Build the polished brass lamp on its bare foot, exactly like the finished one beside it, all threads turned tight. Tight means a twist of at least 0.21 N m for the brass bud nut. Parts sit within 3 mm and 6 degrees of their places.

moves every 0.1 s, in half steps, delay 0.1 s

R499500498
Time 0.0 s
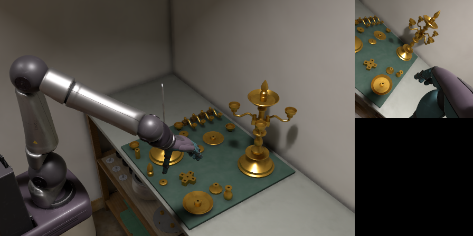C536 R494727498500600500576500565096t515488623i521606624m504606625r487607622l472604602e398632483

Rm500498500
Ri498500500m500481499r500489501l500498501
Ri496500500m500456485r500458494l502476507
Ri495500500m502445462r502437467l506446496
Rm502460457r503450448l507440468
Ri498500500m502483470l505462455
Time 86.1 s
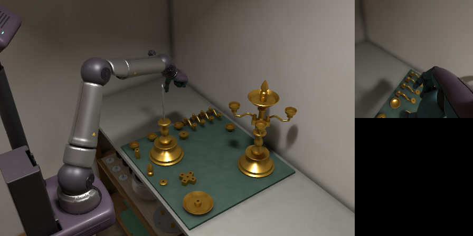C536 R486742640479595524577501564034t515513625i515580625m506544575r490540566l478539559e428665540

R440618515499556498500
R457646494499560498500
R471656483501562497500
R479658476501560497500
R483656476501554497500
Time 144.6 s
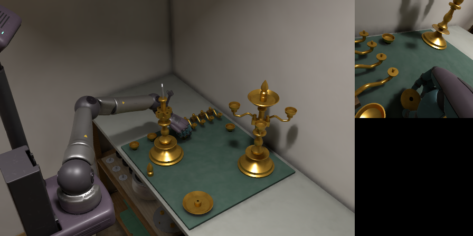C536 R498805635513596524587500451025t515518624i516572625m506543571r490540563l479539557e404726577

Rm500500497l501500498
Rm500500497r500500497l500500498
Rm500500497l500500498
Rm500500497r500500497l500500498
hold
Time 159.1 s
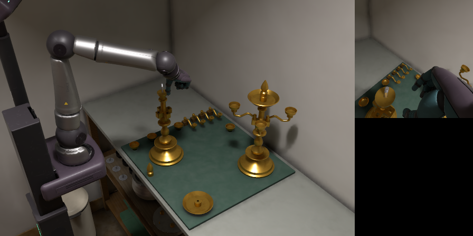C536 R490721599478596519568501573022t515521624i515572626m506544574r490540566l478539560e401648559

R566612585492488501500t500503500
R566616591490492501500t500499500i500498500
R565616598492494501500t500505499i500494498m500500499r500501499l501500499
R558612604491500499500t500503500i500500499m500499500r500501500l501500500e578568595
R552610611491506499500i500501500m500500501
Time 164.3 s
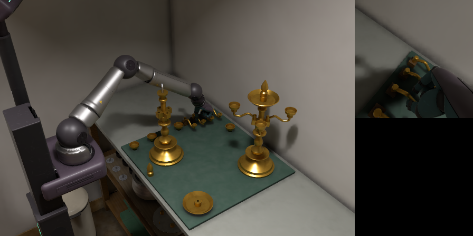C536 R518803662475597504577517562000t515537624i516556625m506544571r490540563l479539557e440702616

Rm500500497r500500497
hold
Rm500500497r499501498l500501498
hold
R499492498
R499484498m500501498r500501499l500501499
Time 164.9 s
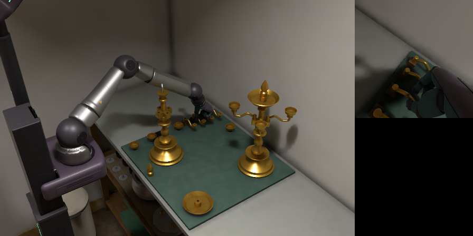C536 R518803662475597504577517562000t515537624i516556626m506544566r490541559l479540553e440702616

R501474497
R501468496
R501464496
R501458496
R499448492
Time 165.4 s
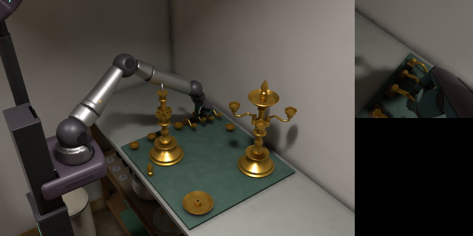C536 R518799662475597504577517562000t515537624i516557626m507545565r490542558l479541552e439700616

R497432484
R490420465
R484410442
R477406417500498500500
R469402396498496501500e461408450
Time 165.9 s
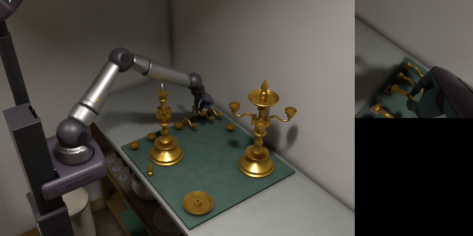C536 R517786658475597504577517562000t515537624i516557626m507545565r490542558l479541552e436691613

R465402383e458408443
R463402377498494501500e456410437
R463406373500494500500t501507498i501492497r500501499e460416429
R464408369501494502500e461422425
R467412365501494502500
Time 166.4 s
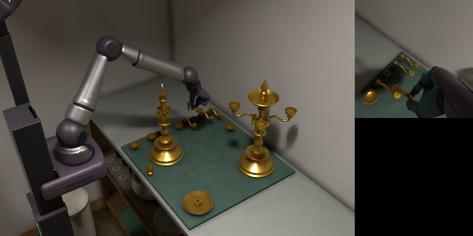C536 R511767637476597503575517564000t515537624i516556626m507545565r490542558l479541552e428672601

R469412365501494502500
R469412365498494501500
R471412364498494501500
R475412369
R477416375
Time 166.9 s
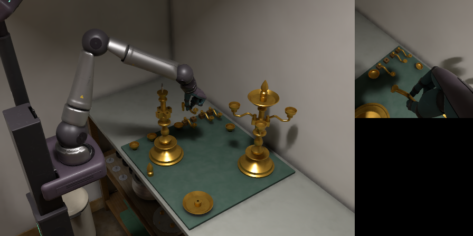C536 R505750611476597502573517567000t515537624i516556625m507545565r490542557l479541552e420659585

R481424388e469472448
R482436407
R481452430
R476472457
R475490483
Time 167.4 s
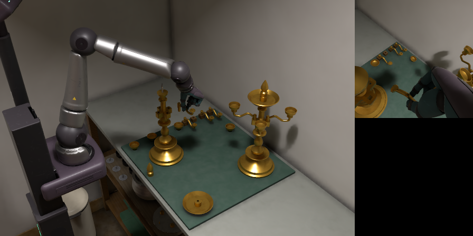C536 R501736590475597501572517567000t515537624i516556625m507545565r490542557l479541552e413653574

R473506503
R478512510
R484508510
hold
hold
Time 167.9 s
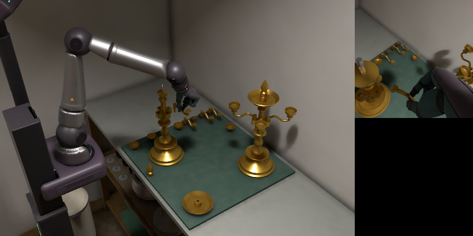C536 R497737590475597501572518567000t515537624i516556625m507545565r490542557l479541552e410651571

hold
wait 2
R489500500500502500500
R480500503500504500500
R470500504t502507498
R468498505497504499500
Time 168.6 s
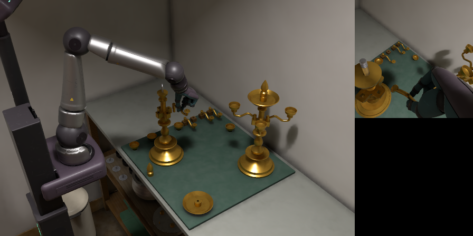C536 R495737590475597501573518566000t515537624i516556625m507545565r490542557l479541552e407651569

R467500508497504499500
R469502507497504499500
R476506504498504501500
R482510502
hold
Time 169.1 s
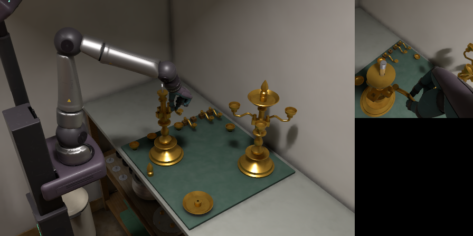C536 R490737592476597501574518564000t515537624i516556625m507545565r490542557l479541552e403649566

hold
hold
R499500498
hold
hold
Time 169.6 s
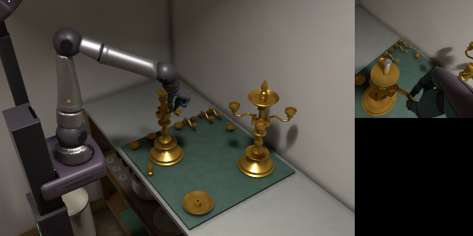C536 R489739592475597500575519564000t515537624i516556625m507545565r490542557l479541552e402649565

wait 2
R497502499500496500500
R497504499500492500500
R497508499500492500500
R497510499
R497510499
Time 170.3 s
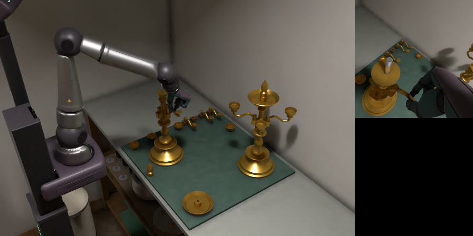C536 R489739592475597500573519566000t515537624i516556625m507545565r490542557l479541552e403649566

R496510499
hold
hold
R499500498
hold
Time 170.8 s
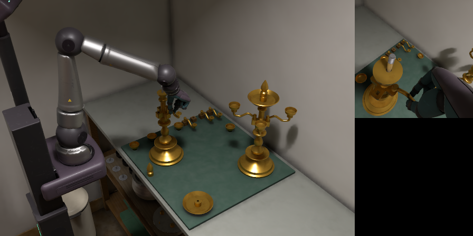C536 R488741593475597499572519567000t515537624i516556625m507545565r490542557l479541552e404649567

hold
hold
R497502499
R498506501
R496510501t500507498i501492497
R497512499
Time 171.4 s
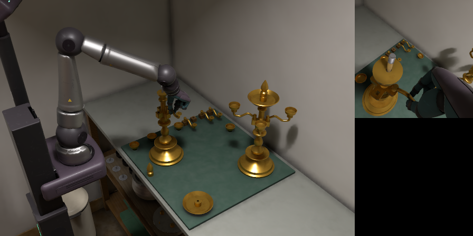C536 R488742593475597499572519567000t515537624i516556625m507545565r490542557l479541552e404650567

R497514499
R499512498
R497510499
hold
hold
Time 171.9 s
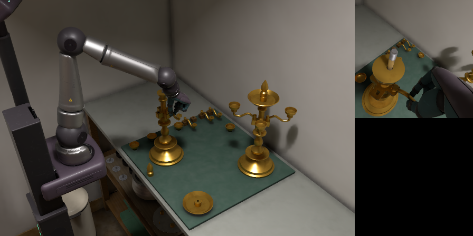C536 R488745593475597499572519567000t515537624i516556625m507545565r490542557l479541552e405650568

hold
Rt501505499i501494498
Rt500502500i500498500
Rt500499500i500501500
Rt500497500i499503500
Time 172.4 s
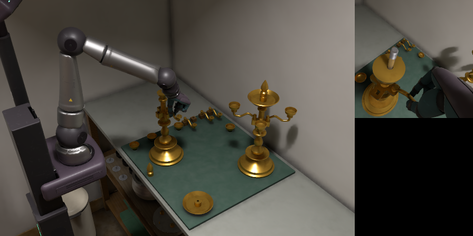C536 R488745593475597499572519567000t514536625i516557626m507545565r490542557l479541552e405650568

Rt500495499i499505499
Rt501492500i499509500m500500502r500499504l500500503
Rm500499506l500499503
Rm500500505
Rt500499500m500501504r500500502l500500502
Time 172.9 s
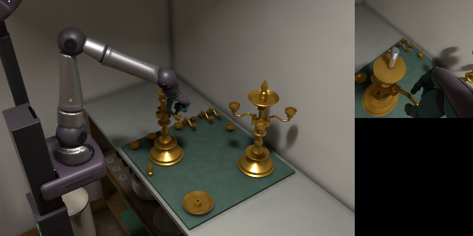C536 R488745593475597499572519567012t515528625i515566625m507544569r490541561l478540555e405650568

Rm500500502r500500502l500500502
Rm500500502
Rr500500502l500500502
Rm499500502r500500502
hold
Rr500499501l501500501
Rm500499501r500499501
Rr500499501
R499496498l500499501
R501486496m500500501
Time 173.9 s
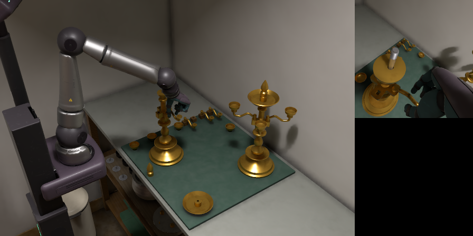C536 R488745593475597499572519567013t515527624i515567625m506543574r490540566l479540559e405650568

R502470493
R505452490
R506438487
R506440487
R504448488
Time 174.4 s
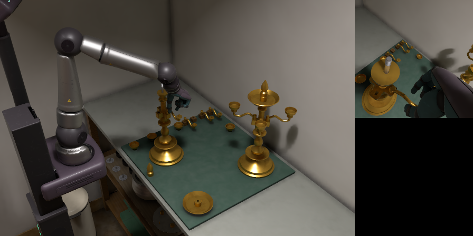C536 R489738592475597500572519567013t515527624i515567625m506543574r490540566l479539560e403649566

R502466493
R501482496
hold
hold
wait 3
Re498502507
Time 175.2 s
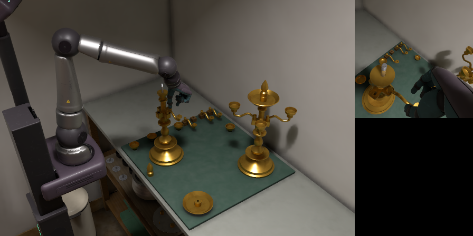C536 R490732591475597499572519567013t515527624i515567625m506543574r490540566l479539560e402649564

R497500499
hold
hold
hold
hold
R494496502508504499500t500505500i500495500
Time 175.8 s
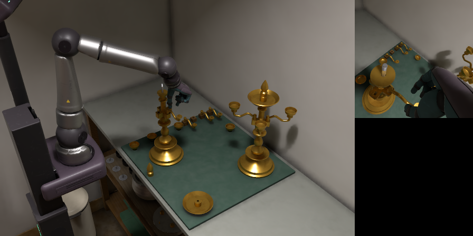C536 R489733591475597499572519567013t515527624i515567625m506543574r490540566l479539560e402649564

R488492508516508498500
R480484516527514497500t500505500i500494500
R473480520533516497500t500505500i501494500
R472484523535516496500t500505500i501494500
R475492519530514496500t500505500i501494500
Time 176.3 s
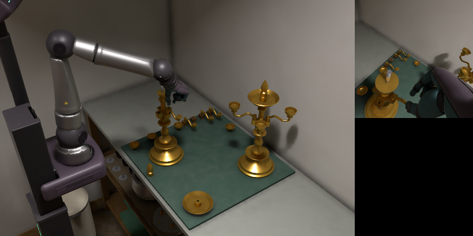C536 R487730594477596514577509563002t515534625i516559626m506543574r490540566l479539560e398648559

R479508518522510496500t500505500i501494500
R485522516t500505500i501494500
R488530513506504500500t500505500i500496499
R489534512t500504499i500495499
R491534510t500506498i500495498m500500498r500500498l500500498
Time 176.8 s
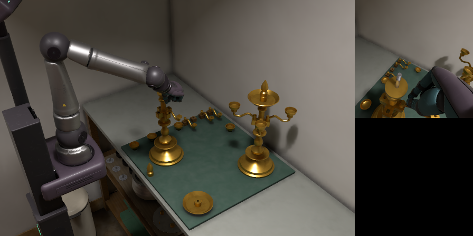C536 R483733599480594527580500560000t515539625i517551625m506544574r490540566l479539560e395647553

R492530507
R495522504t501506498m500500497r500500498l501500498
Ri501494498m500500497r500501498l501501498
R497504499m500500497r500501498
Rt500505498i501495498m500500497r500501498l500501498
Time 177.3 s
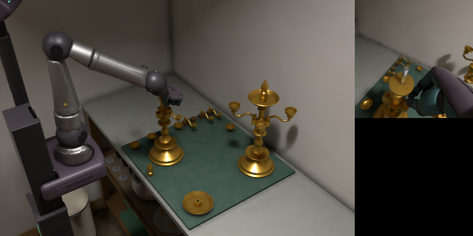C536 R482738600479594527581500559000t515541624i517552626m506544571r490541563l479540557e396648556

hold
Ri501495499
Rt501504499r499500499
hold
Ri501495498
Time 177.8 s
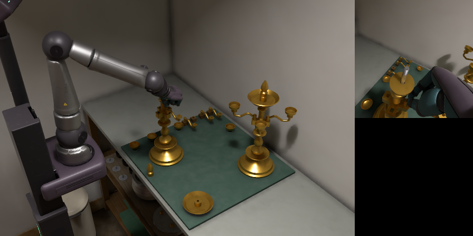C536 R482738600479594527581500559000t515541624i517552626m506544568r490541561l479540555e396648556

hold
hold
Rt500504498
Ri500496499
hold
Ri501496499
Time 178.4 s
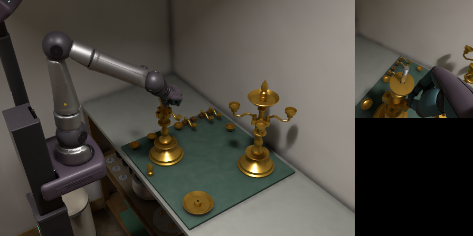C536 R482738600479594527581500559000t515540624i517552626m506544568r490541561l479540555e396648556

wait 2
R500504500
R500510500
R500514500
R499516498
R499516498501500497500
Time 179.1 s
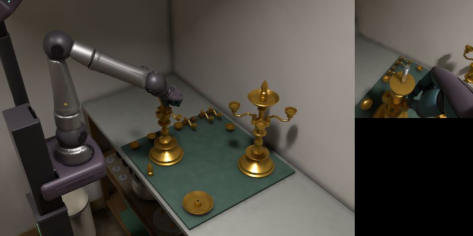C536 R482739600479594527581500559000t515540624i518552626m506544568r490541561l479540555e397648557

R499514498
R499510498
hold
Rt501506498i501495498
Rt501510497i501490496m500500499r500501499l500500499
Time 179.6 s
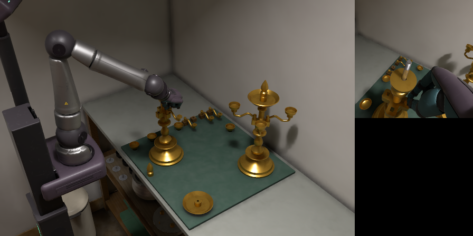C536 R482741600480594528581499559000t515540624i518551626m506544568r490541561l479540555e398648558

Rt501512496i501488495m500500497r500501498l500501498
Rt501508498i501491497r500501497
R497500499t501509498i501490497m500501498l500500498
R497490499t501510497
R499478496t501511496i501488495m500501499r500501499
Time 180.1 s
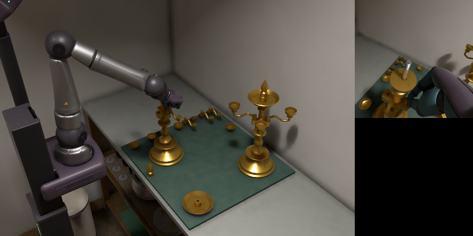C536 R482741600481594528581499559000t515541624i518551625m506544565r490542558l478541553e398648558

R502464493t501506498i500495498
R505454490t502511497i501491497m500499502r500500501l501500501
R506452487t502513496i502488496m500499500r500500501l501500500
R506458487i502487495m500500499r500500499l501501499
R505470490t502511496i502489496l500501499
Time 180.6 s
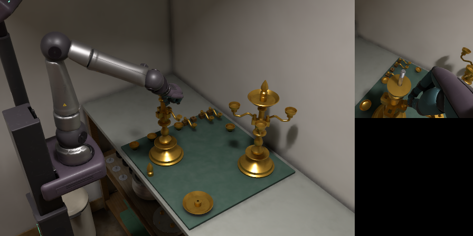C536 R483734599481594528581499559000t514541624i517551625m506544565r490542558l479541553e395647554

Rt501502500i500501500m500500501r500499501l500500501
Rm500499505r500499505l500498504
Rm500499507r500498506l501498505
Rm500500506r500499505l501499505
Rm500500504r500499504
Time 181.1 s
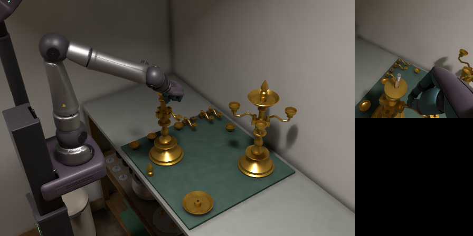C536 R484732598480594528581499559000t514539625i517550625m506543571r490540563l479539557e394647552

Rm500500503l500500502
hold
Rt501503499
hold
hold
Rl500500501
hold
Ri500502500
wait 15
Rt501502499
hold
hold
Rt501503499
Rt501504499i500501500
